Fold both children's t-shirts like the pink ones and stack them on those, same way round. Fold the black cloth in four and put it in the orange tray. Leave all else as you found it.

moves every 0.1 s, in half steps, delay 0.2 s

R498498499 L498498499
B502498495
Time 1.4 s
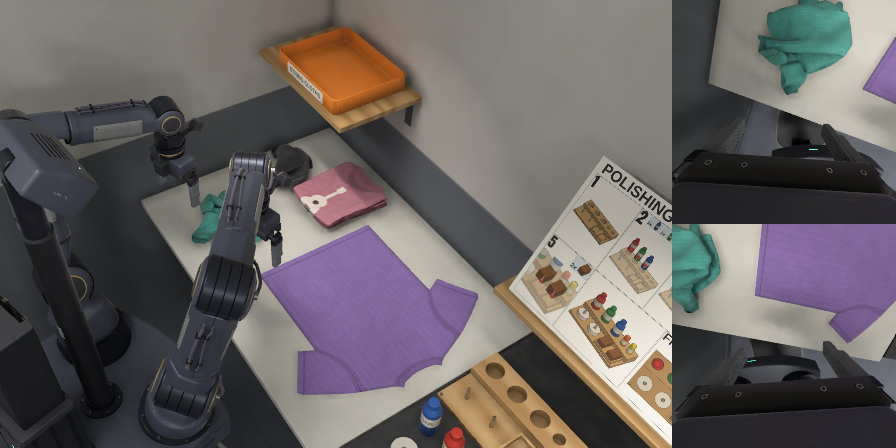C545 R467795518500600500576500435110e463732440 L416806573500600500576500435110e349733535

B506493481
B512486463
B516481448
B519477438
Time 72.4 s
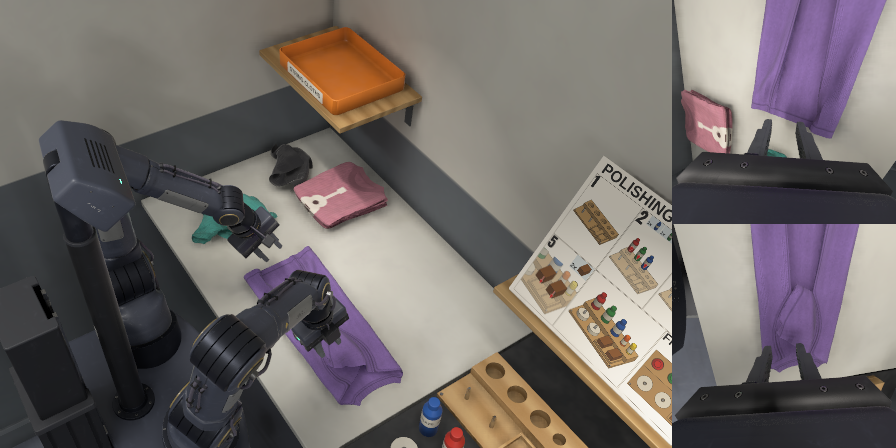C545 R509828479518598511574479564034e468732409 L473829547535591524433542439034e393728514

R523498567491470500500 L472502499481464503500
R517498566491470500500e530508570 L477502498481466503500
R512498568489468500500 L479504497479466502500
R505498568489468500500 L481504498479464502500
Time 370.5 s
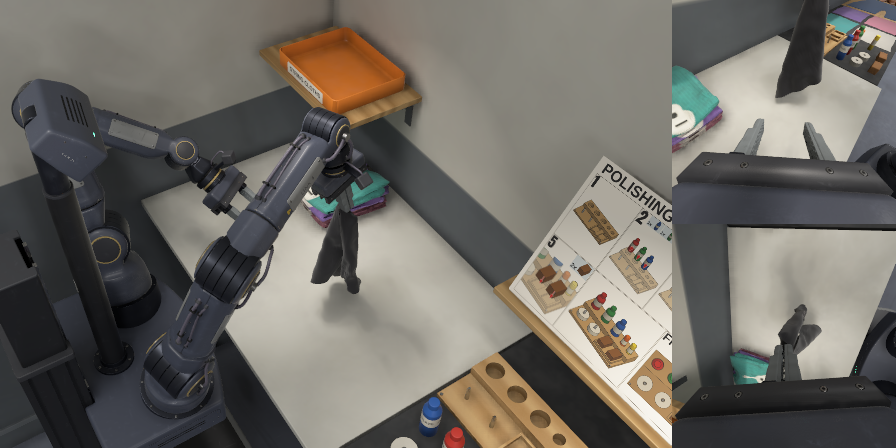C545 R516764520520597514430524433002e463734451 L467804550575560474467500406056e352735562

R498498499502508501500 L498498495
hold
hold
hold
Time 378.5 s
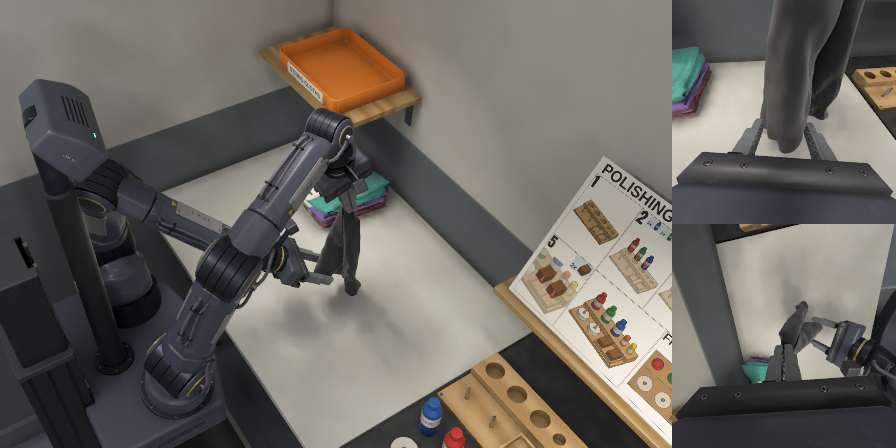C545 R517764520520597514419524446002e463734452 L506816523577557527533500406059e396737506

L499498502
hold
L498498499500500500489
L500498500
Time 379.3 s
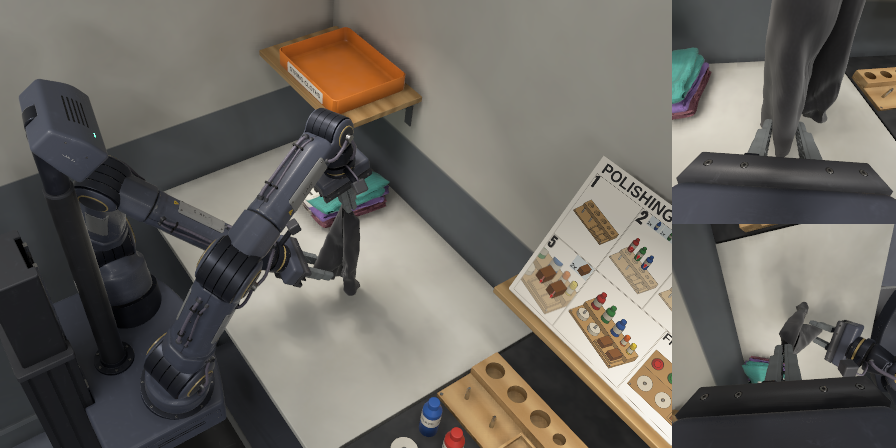C545 R517764520520597514419524446002e463734452 L507816523577558528533501406033e397737507

L497498501500500500497
L499500502
hold
hold
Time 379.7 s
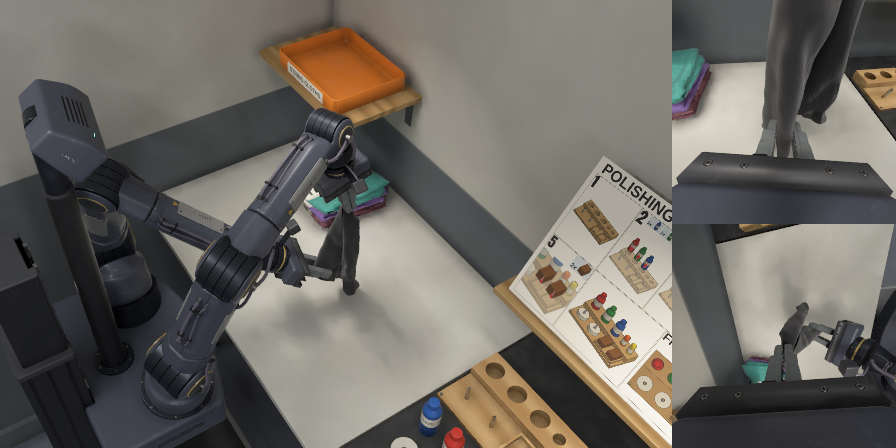C545 R517764520520597514419524446002e463734452 L507816523577557528533501406020e397738507

L498498499500500500490
hold
L497498501
hold
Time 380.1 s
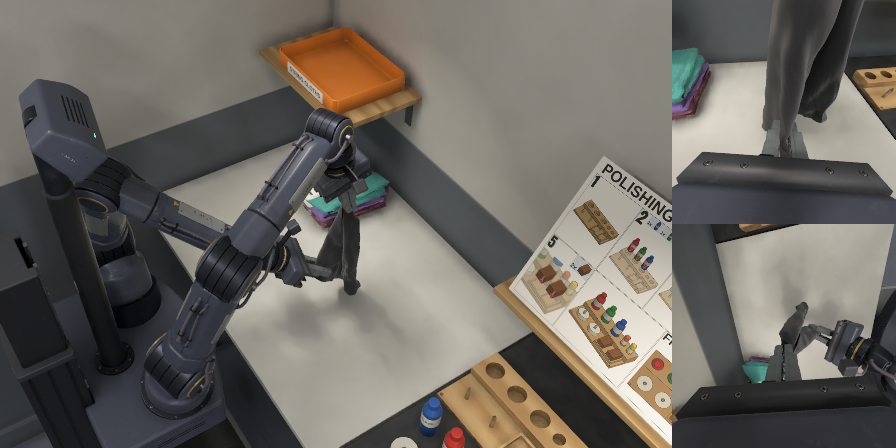C545 R517764520520597514419524446002e463734452 L507816523577558528533501406010e397738507

L497498501498500499495
L497498501498500499495
hold
hold
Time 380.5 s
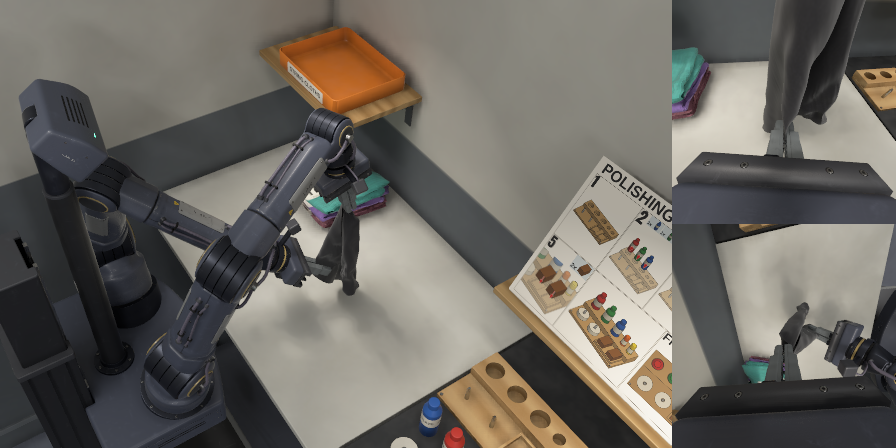C545 R517764520520597514419524446002e463734452 L507816523577558527533500406002e397738507

L498498499
hold
hold
hold
hold
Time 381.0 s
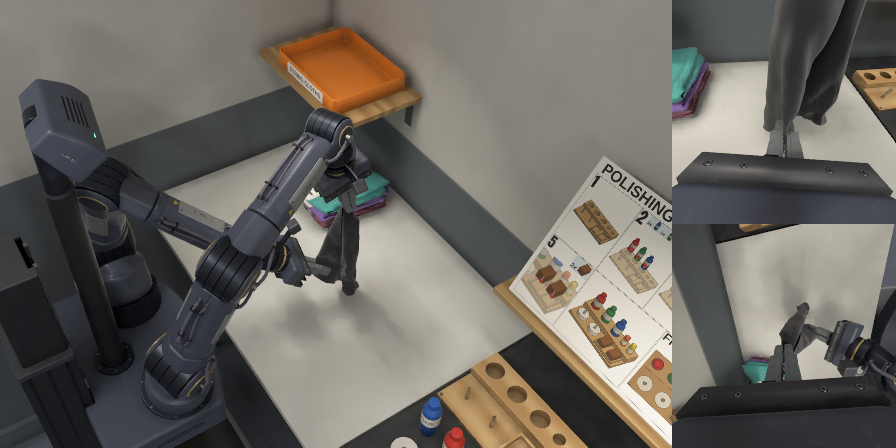C545 R517764520520597514419524446002e463734452 L507816523577558527533500406002e397737507

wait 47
R496500498502500501500 L492500509503506503500
R496502498503500503500 L488498517506510507500
R496504498503500503500 L484496521507514509500e495484541
R496506498505500504500 L483494523508514512500e494482550
R494504499506500502500 L483494525507516514500e494480559
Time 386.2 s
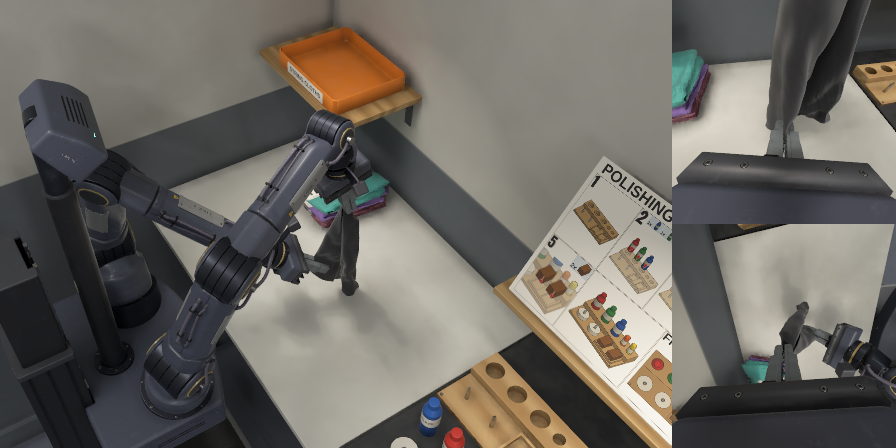C545 R517764520518597515419524447002e463734451 L505816525576560525529503404002e397736510

R494504499506500502500 L482494527507516514500
R494504499505500504500 L479492528507518514500
R494506499505500504500 L478490530509518515500e489486576
R496506500507500505500 L480488531509518515500e486490568
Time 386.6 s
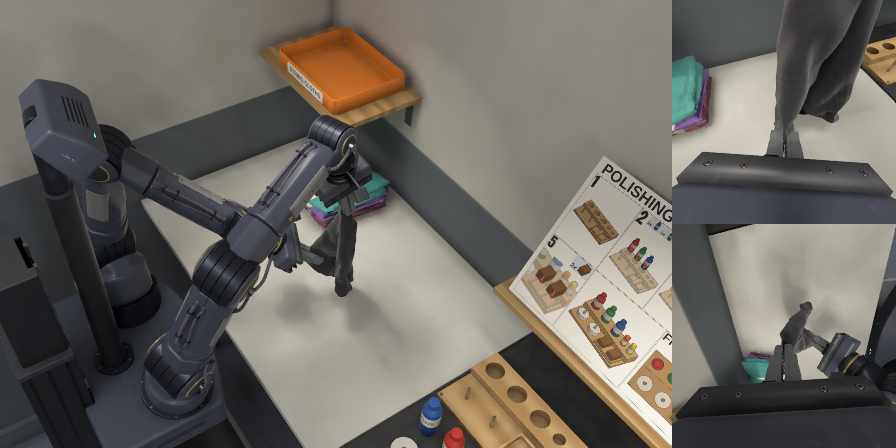C545 R517766519516597519418524447002e463734449 L502815531573566520516511402002e396732522

R494506499507500505500 L479486528511520516500e484492556
R494506499507500505500 L480484531510522517500e483494545
R494506499507500505500 L478484530510522517500e483496534
R496506498507500505500 L479484528510522517500e485498530
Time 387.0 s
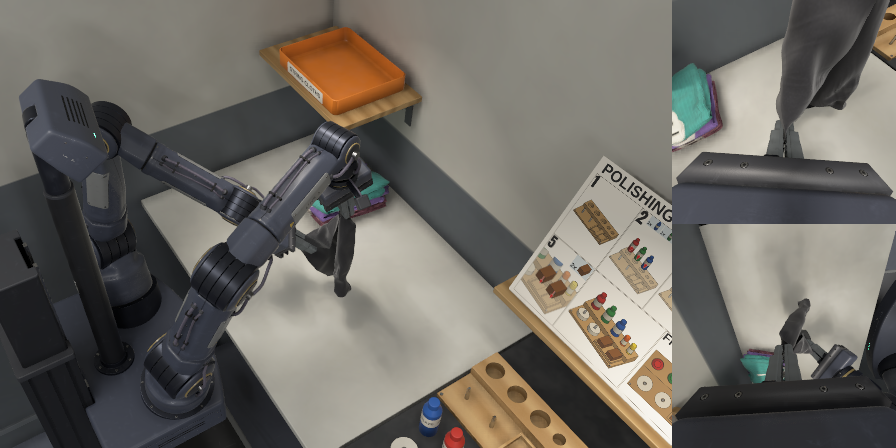C545 R516767519512597523417523448002e462734448 L498813537567573514501519402002e393730537

R494508499507500505500 L481482529512522518500e486498527
R494508499507500505500 L481480529512524518500e490500522
R494506498508500506500 L481478529512524518500e491500520
R494506498508500506500 L481478529512524518500e495500517
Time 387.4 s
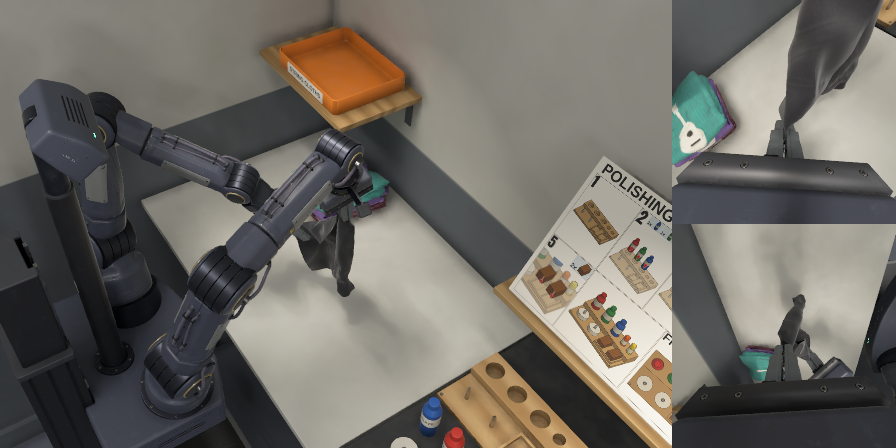C545 R515769519509596528417522450002e461734446 L494809543559580510482525405002e389729544

R494508499507500505500 L482476527512524518500e497500512
R496508500507500505500 L483476525510522517500e500500504
R494508499507500505500 L485476524510522517500e505500498
R494506498507500505500 L485476524511522520500e509502493
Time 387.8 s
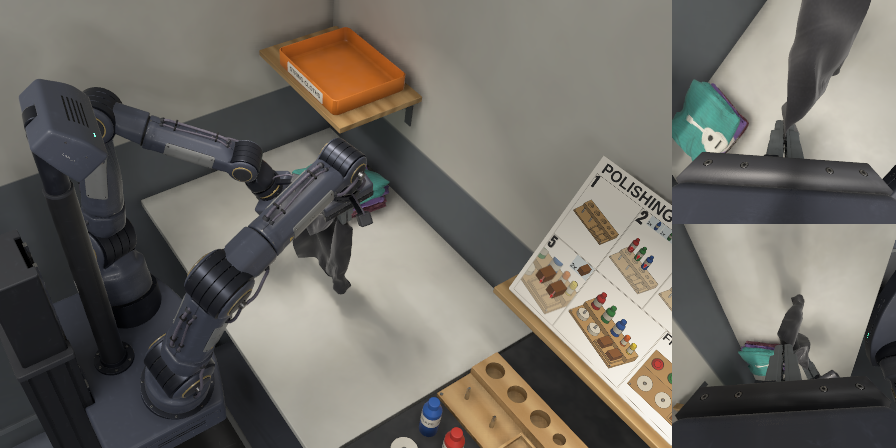C545 R515771519505594533416521451002e460734444 L491805549549587507462528412002e387729547

R494506498507500505500 L486474522512522518500e511502490
R494508499507500505500 L487474520510520517500e512500488
R494508499507500505500 L487474520510520517500e515500487
R496506498507500505500 L489476519511520516500e516502483
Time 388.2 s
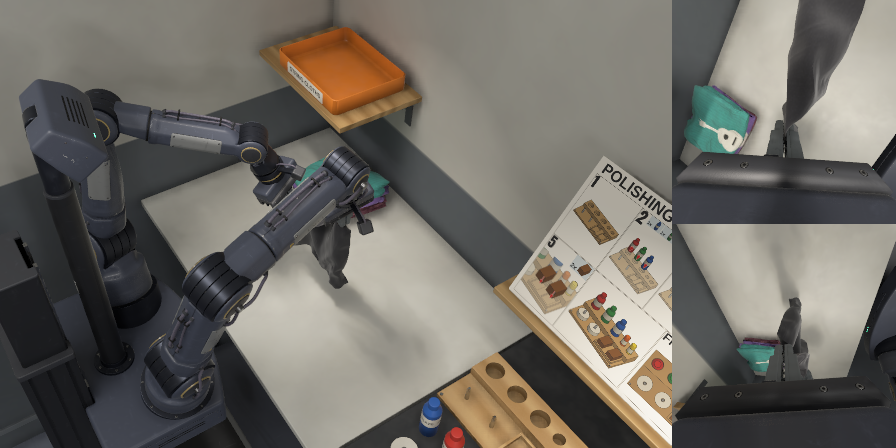C545 R514773519501593537415520452002e460734442 L488799554538592507445528421002e389729546

R496506498507500505500 L491476516509520515500e517502481
R494504499505500504500 L492474514507518514500e518502479
R494504499506500502500 L492476514507516514500e518504478
R496506500506500502500 L493478512508516512500e518504478
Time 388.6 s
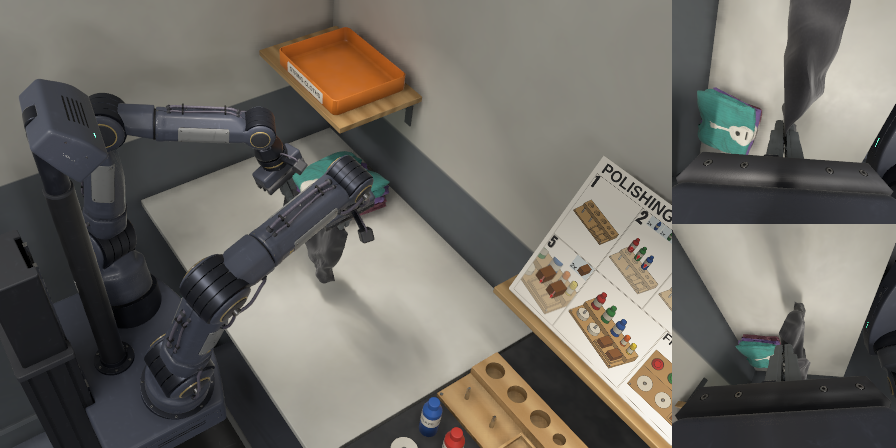C545 R513775519498591542414520453002e459734441 L486794558528596508431526432002e392729543

R496504498505500504500 L493478510508514512500e518504478
R496504500505500504500 L493480510508514512500e519504482
L494482508507512509500e517506486
R496502498502500501500 L496488505e510504491
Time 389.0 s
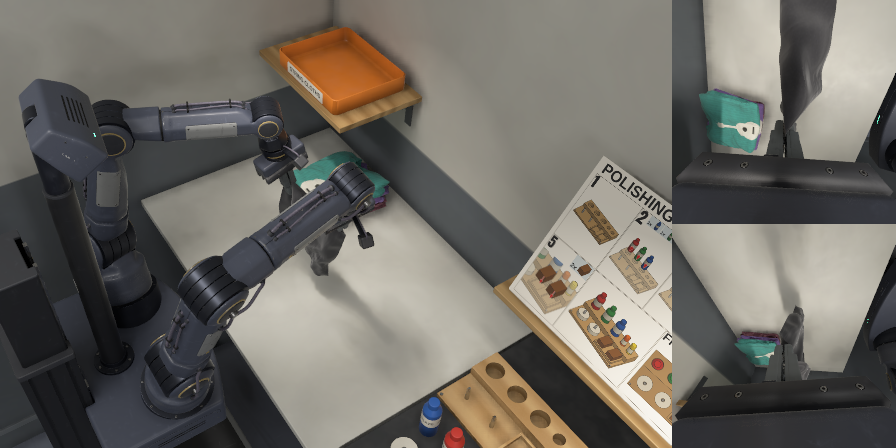C545 R513776519495589545414519454002e458734440 L485790561520597510422522442002e396730539

hold
L496498500500500500500
R497498501
hold
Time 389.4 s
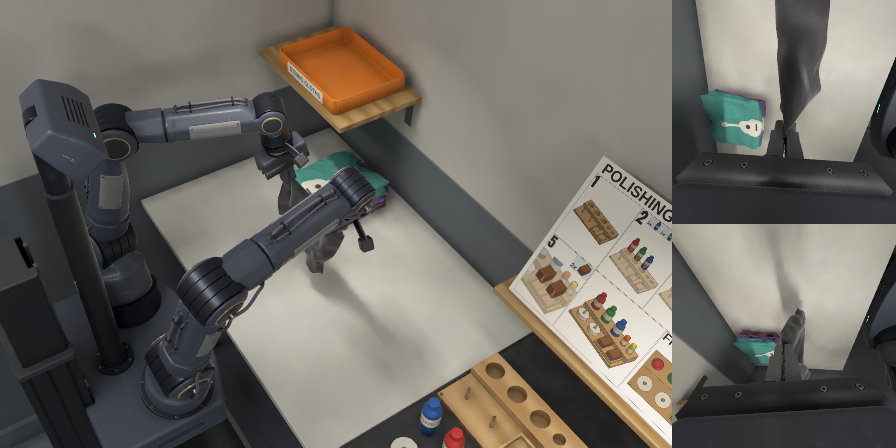C545 R513776518495589546413519454002e458734439 L485788561517598512419521446002e398731537

hold
R497498501
R497498503
hold
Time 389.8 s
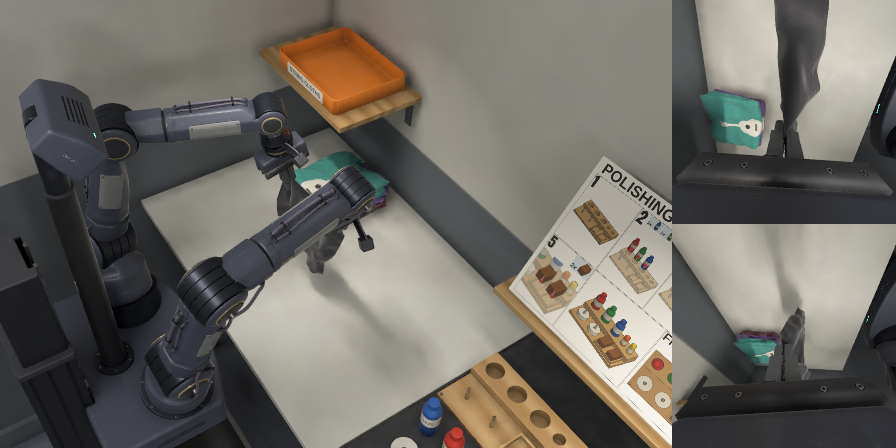C545 R513776518495589546413519454002e458734439 L484788561517598512419521446002e398731537

hold
hold
hold
hold
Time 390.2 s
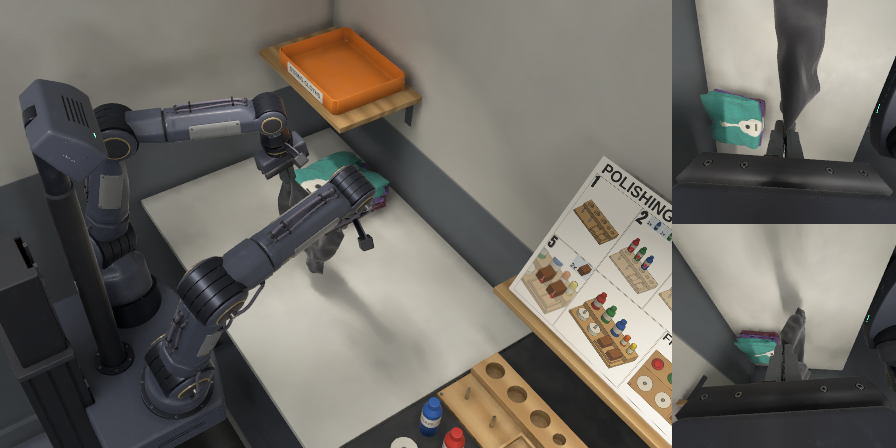C545 R513776519495589546413519454002e458734439 L484788561517598512419521446002e398731537

hold
hold
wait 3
R466498472 L472510470498502499500e473494482
R438500447497498501500 L444520443494502498500e441488481
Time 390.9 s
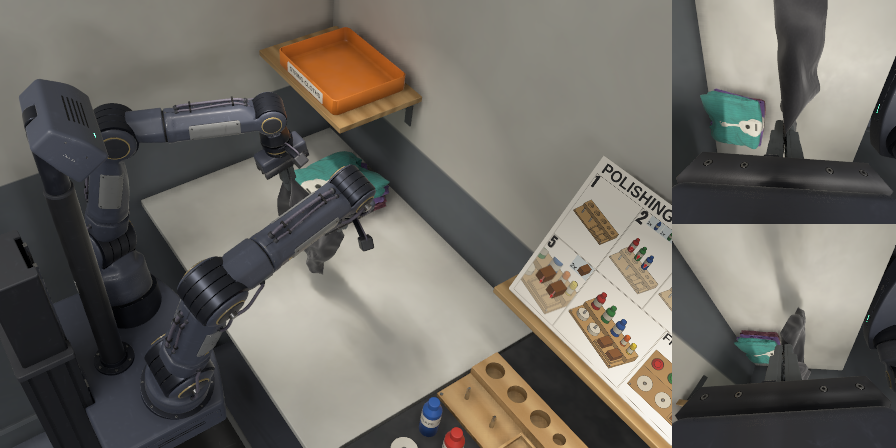C545 R513776519495589546413519454002e458734439 L484788561517598512419521446002e398731537

R426498435 L433520429493500497500e428488495
R433502445497498501500 L438522436494500499500e435492509
R441504450 L447522442494500499500
R445504452497500501500 L450522445494500499500
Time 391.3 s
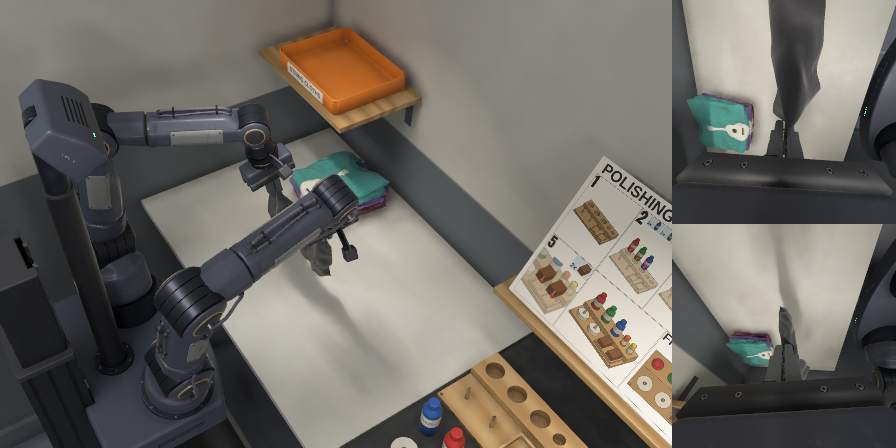C545 R503776510494589545414518453002e448733432 L476791552519598509419520446002e387729535

R450504454497500501500 L454522450492500499500
R453506458497498501500e450506480 L457522453492500499500
R461506465497498501500 L463520460494500498500
R465506470496500500500 L468520464494500498500
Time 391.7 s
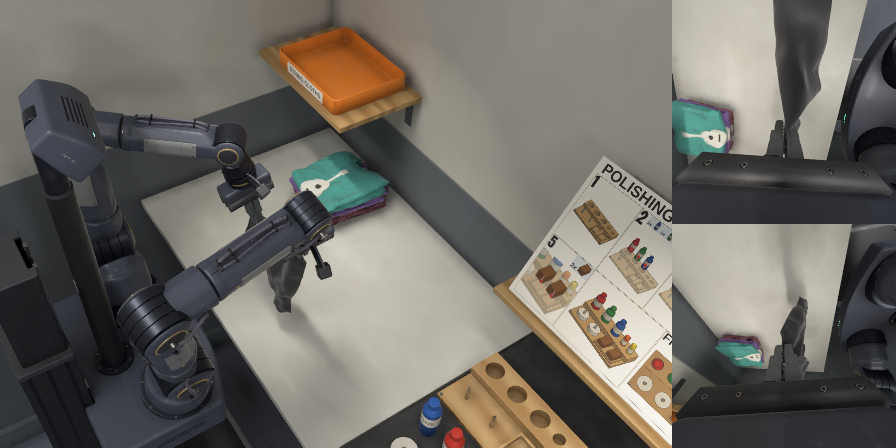C545 R491778500494590544414517453002e435735424 L465796540519598504419518445002e376728538

R469508471 L473520467494500499500
R474508475497498501500 L476520470494500499500
R478508480497498501500 L479520473492502499500
R481510483497498501500 L481520479492502499500
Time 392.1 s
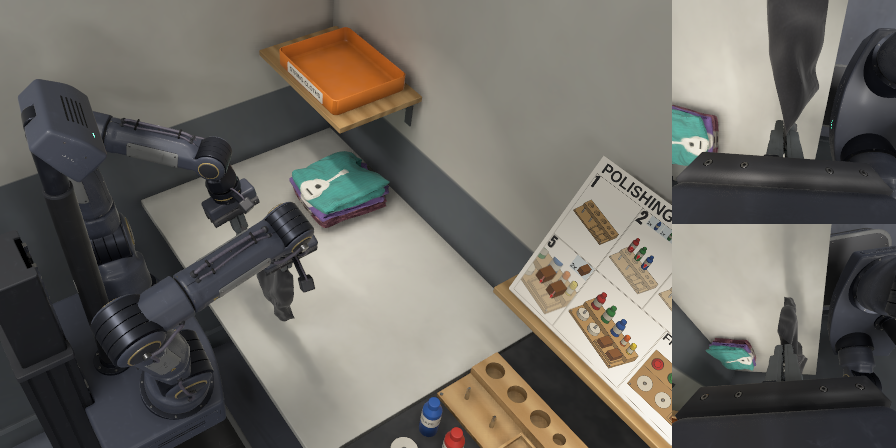C545 R484779493493590542414516452002e426736420 L458801532521598500419517444002e370728541

R486510487497500503500 L487520485494500499500
R490510489497500503500 L490520487494500498500
R492510492 L493520491493500497500
R495510496497498501500 L495518496492500499500
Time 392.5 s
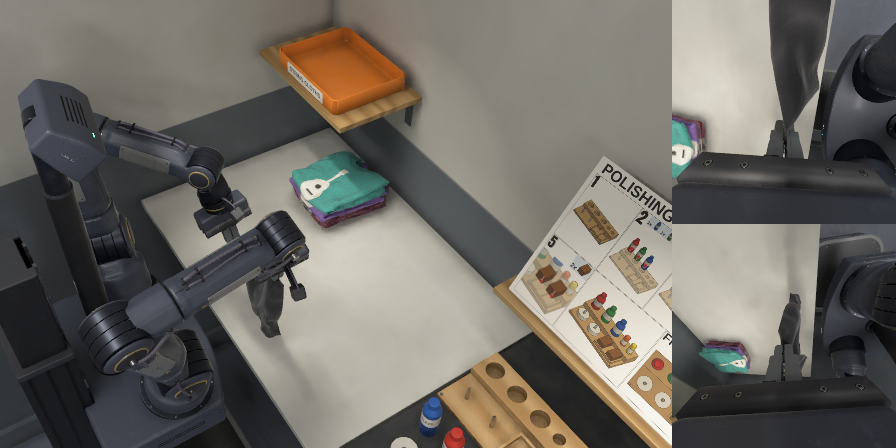C545 R480781489492591540414514450002e423737419 L455805527522598495419515444002e368729544

R502512501 L501518503495500502500
R510514507497498503500 L508518508496502505500
R519514512497498503500 L517518512496502505500e529498484
R526516520497498503500 L525516517496502505500e537498481
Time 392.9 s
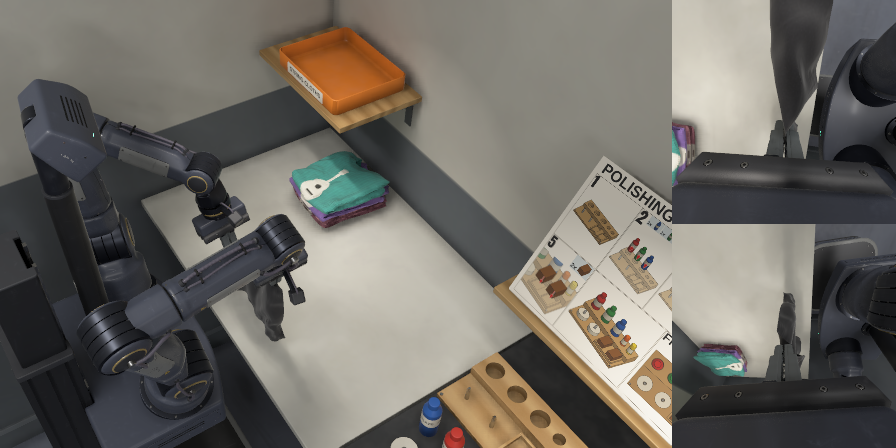C545 R479784488490592539415512449002e422737419 L454809526522597490419513443002e368729544

R532518522 L529516519496502505500e543498475
R535520524498498504500 L531516520498502506500e547500477
R535522524498498504500 L530518522498502506500
R536524527498498504500 L530520522496500505500
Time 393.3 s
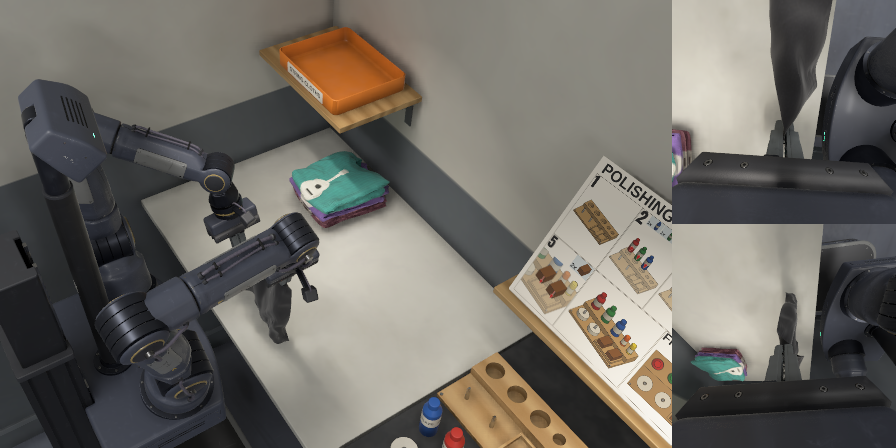C545 R485788491488592537415509448002e430735422 L459813529518597487418508444002e375728540

R535528526497498503500 L527522518495500507500e553504477
R536532527497498503500 L523524517495502507500e556508472
R538536527498498506500 L523526517495502507500e556510476
R540540528498498506500 L522528518495502507500e559514480
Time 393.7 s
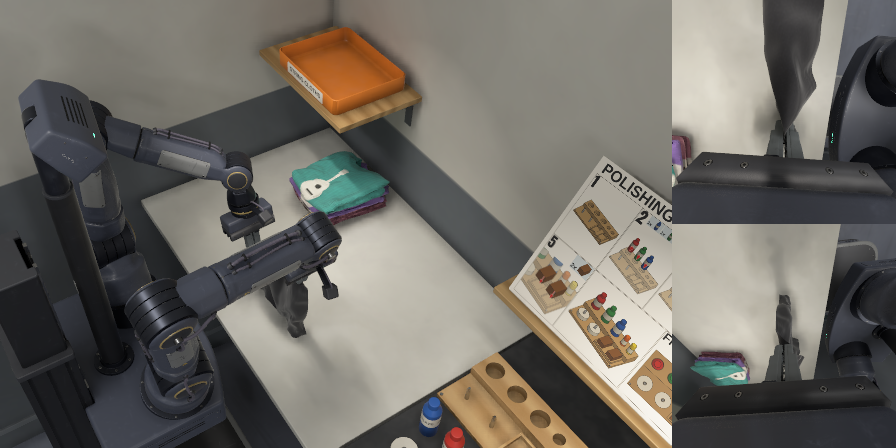C545 R493793497484593535416506447002e441733428 L466818534513598484417502444002e387729535

R542544529496498505500 L522528518495502507500e560516478
R542546529497498503500 L521530518495502507500e561520476
R542548529498498504500 L521530516495502507500e562524477
R542548529498498506500 L521528516495502507500e561526481
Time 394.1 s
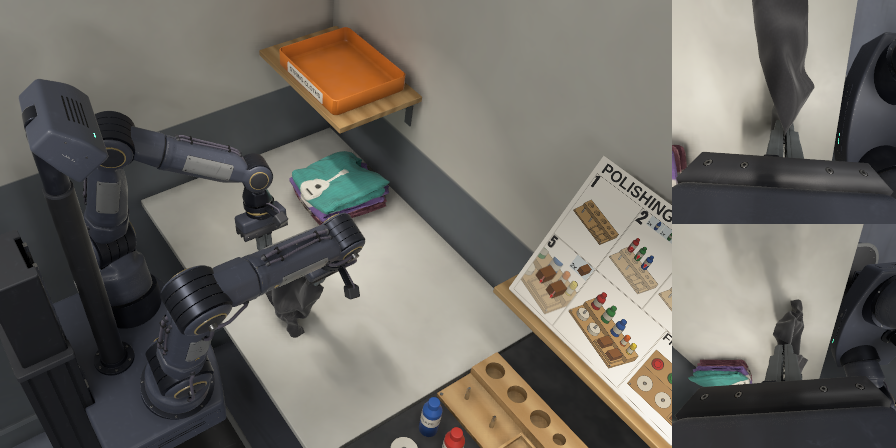C545 R502802503480593532416501445002e454733435 L471824537508598480416496446002e399731530

R542548529496498505500 L521528516494502508500e561530481
R540548528497498503500 L521526518495502507500e560532482
R536544527497498503500 L520524515495502507500e555532485
R536544527496498505500 L520522515495500507500e554534486
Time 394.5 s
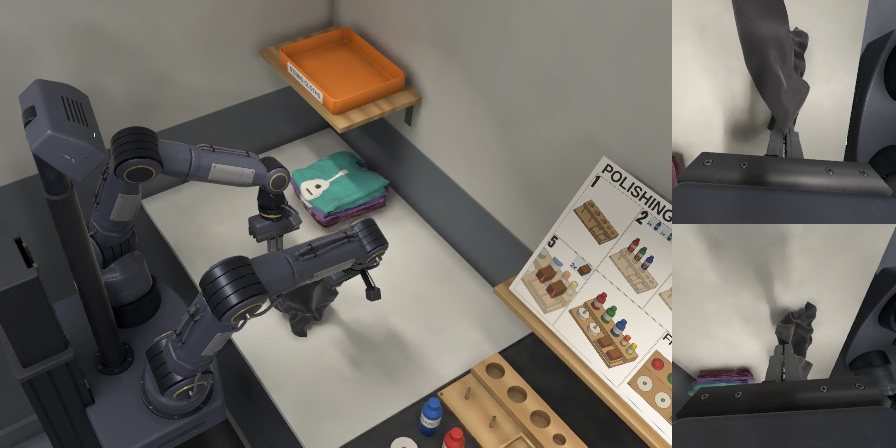C545 R512813509476593529417496444002e468737444 L476831541502597476416489447002e412737526

R536542527498498506500 L520522515497500507500e550536489
R535542526498498506500 L518520514498502506500e545532498
R535542524496498505500 L519520512496502505500e546532500
R535544524497498503500 L520520513496502505500e546536498
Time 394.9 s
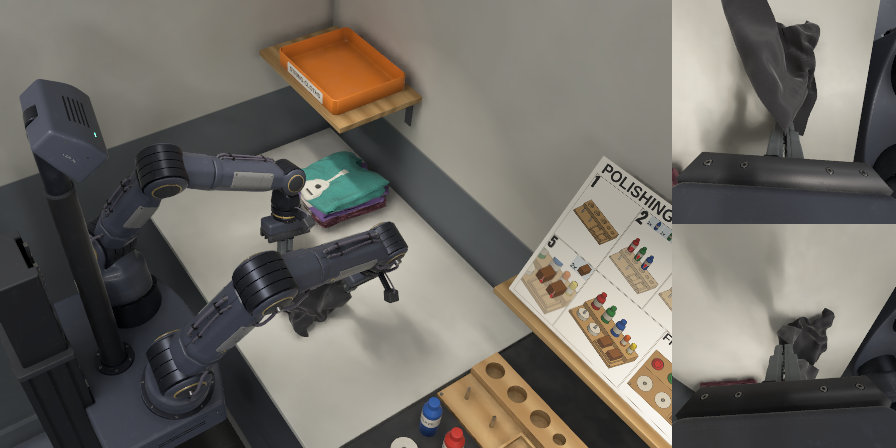C545 R520823515472592526419492442002e479743452 L481836544496596473416483448002e423744523

R535544524497498503500 L520520513495502507500e544536504
R533542525496498505500 L518518514495502507500e538532512
R533542525496496505500 L516518513495502507500e537534510
R533544525498496506500 L517518512496502505500e538540503
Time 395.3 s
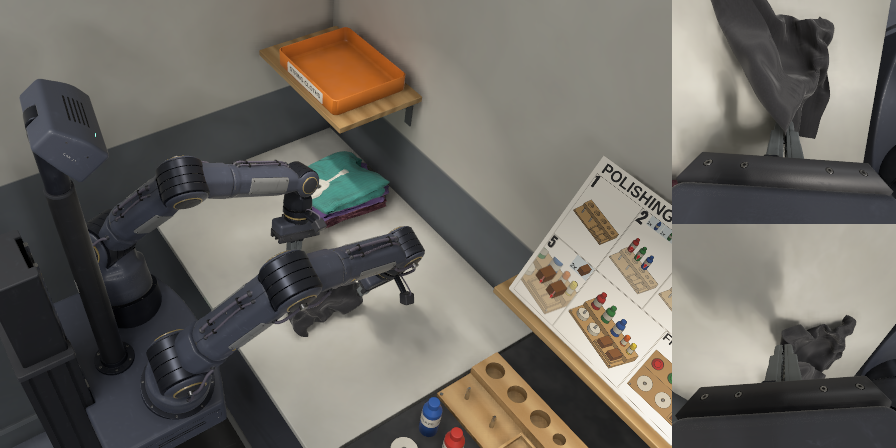C545 R528832520468592523420487441002e490750460 L486840547492595471416477450002e432751523

R532542522498498506500 L517516512496500505500
R528538521497498503500 L516514509496500505500
R516524513497498501500 L508508506
L501502503499500502500
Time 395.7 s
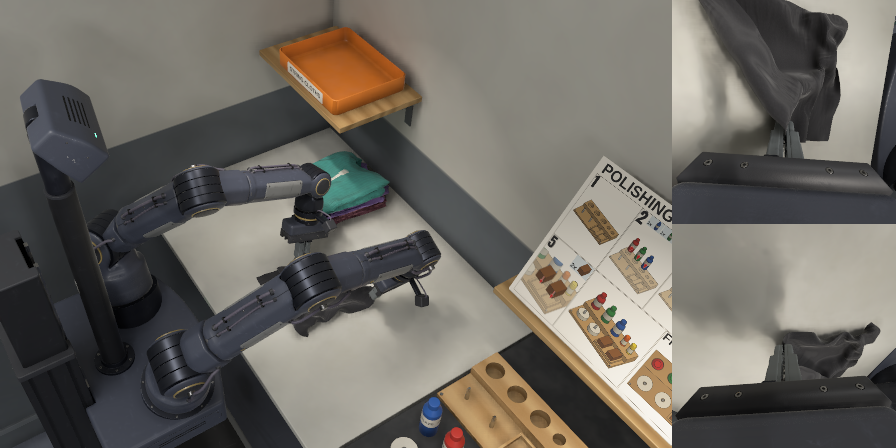C545 R536842525463591520422482440002e498761468 L490844549487594468417472452002e440759525

hold
hold
L497500501500500500509
L499502502500500500520
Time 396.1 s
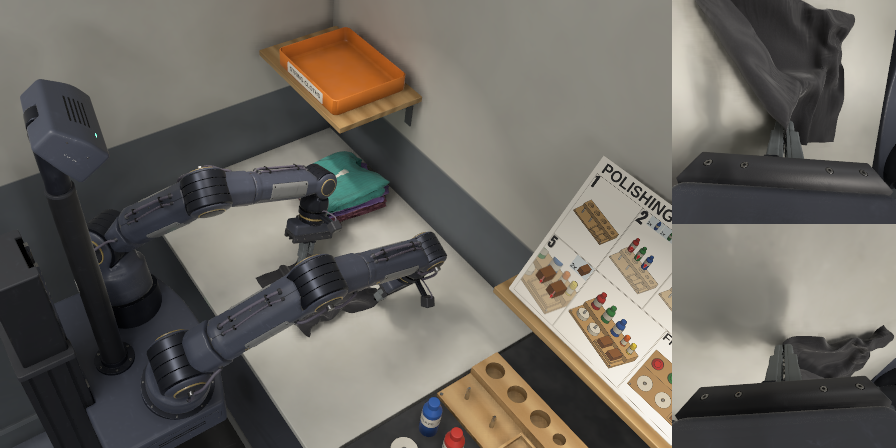C545 R538845527462591519423481439002e501765471 L491845550485593467417470453002e442760526

hold
hold
L497498501
hold
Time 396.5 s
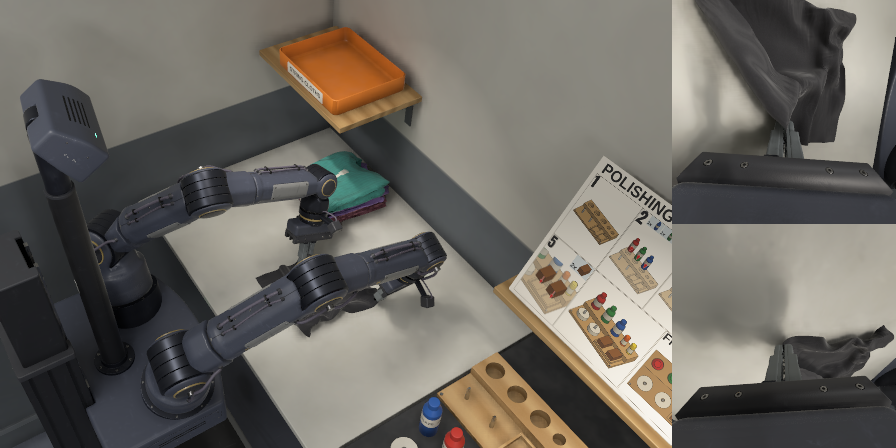C545 R538845527463591519423481439002e501765471 L492846550485593467417470453006e442761526

hold
L497500501500500500511
hold
L498500504500500500511
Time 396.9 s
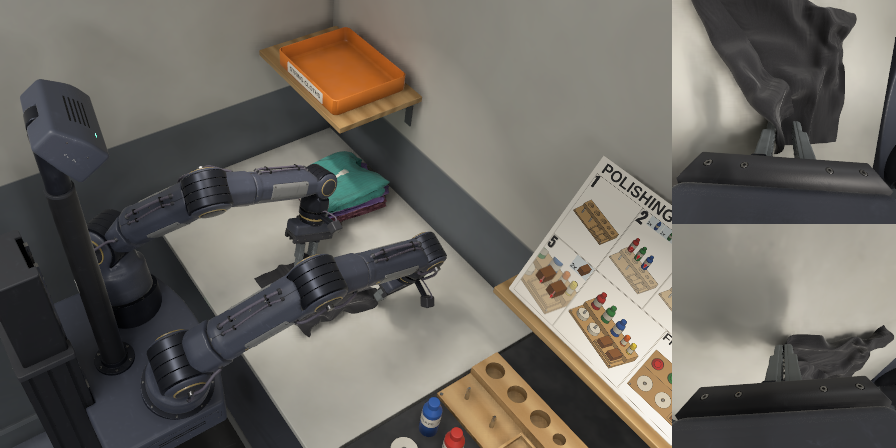C545 R538845527463591519423481439002e501765471 L492846550485593467417470453022e442761526

hold
L498498504501500498500
L500492504502500496500
L501484507502500494500
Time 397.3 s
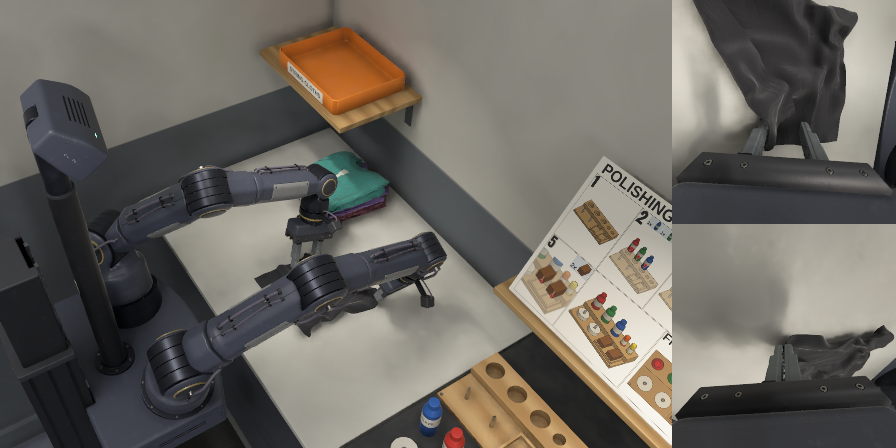C545 R538845527463591519423481439002e501765471 L492846551485593467417469453044e442761527

L503472512504500495500
L503464514505498493500
L503456514503498493500
L502452516503498493500
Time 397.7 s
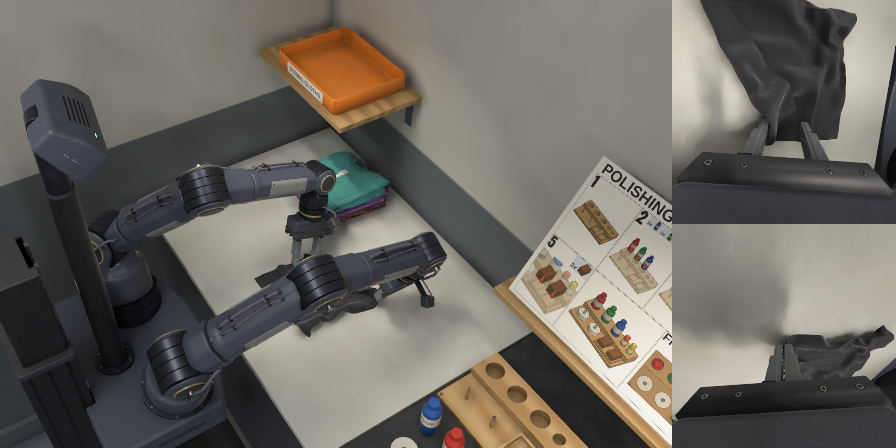C545 R538845527463591519423481439002e501765471 L492843552488594468417473452044e441759527

L499452517504498495500
L496456514504498495500
L493460512506498492500
L486462511507498488500
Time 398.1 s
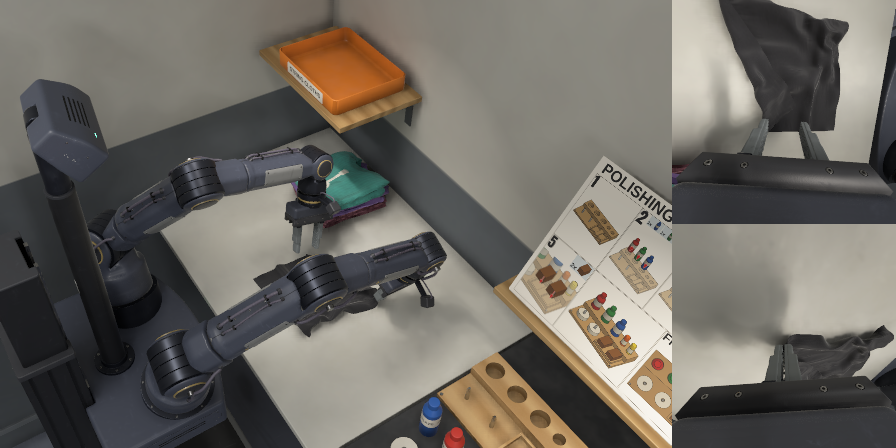C545 R538845527463591519423481439002e501765471 L493833556492595471416478450044e437755527

L481464509508498486500
L474464509508498486500
L470464509507496488500
L471466507507496488500
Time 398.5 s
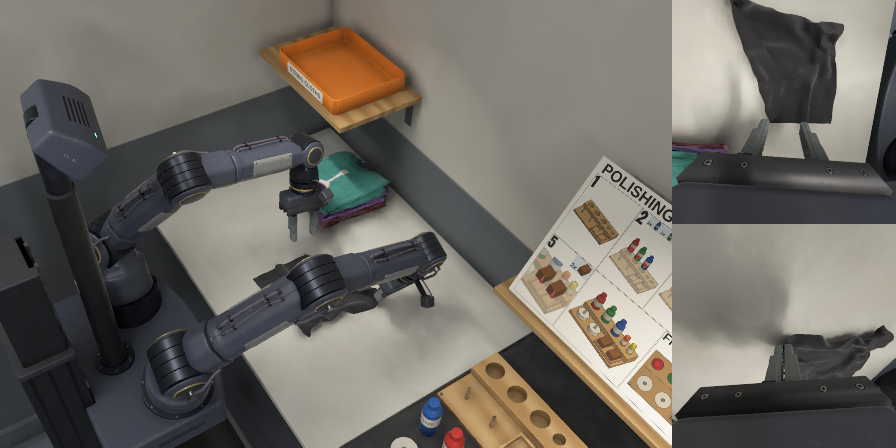C545 R538845527463591519423481439002e501765471 L491826558500597476416487448044e431749525

L481478505
hold
L497500501502500501500
hold
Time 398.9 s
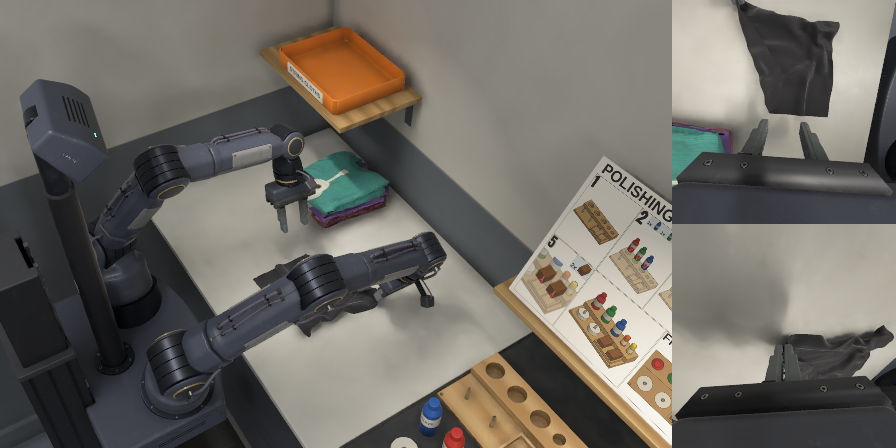C545 R538845527463591519423481439002e501765471 L486819559509598480416497445044e422743522

hold
hold
L498496499
L496490500501500498500
L492484499503500497500
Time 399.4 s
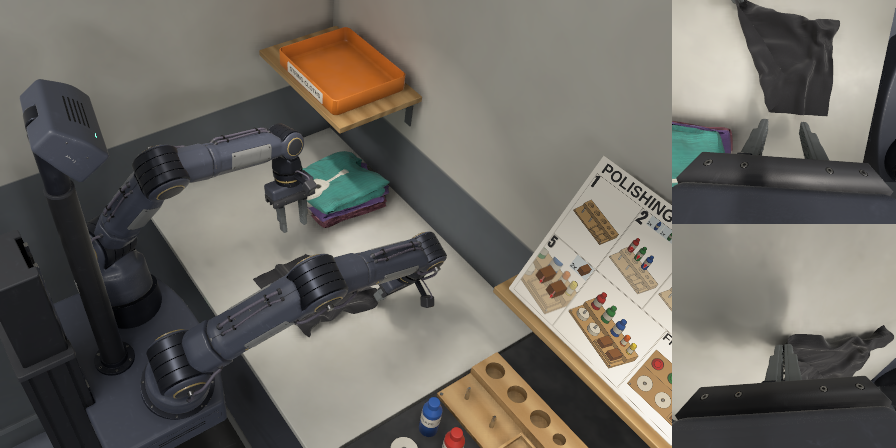C545 R538845527463591519423481439002e501765471 L486819559508598481416497445044e422743522

L487476499505498498500
L486468498508498497500
L482460496508498497500
L477454497509498495500e458480491
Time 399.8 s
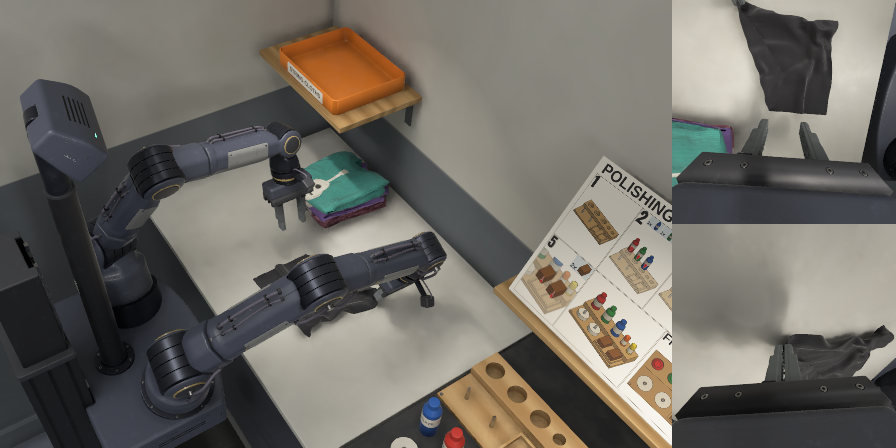C545 R538845527463591519423481439002e501765471 L485816559510598483417499445044e419742521

L472450499509496493500e449476493
L468446499509496493500e441476494
L463444499509494493500e437478494
L458442501510494491500e432478497
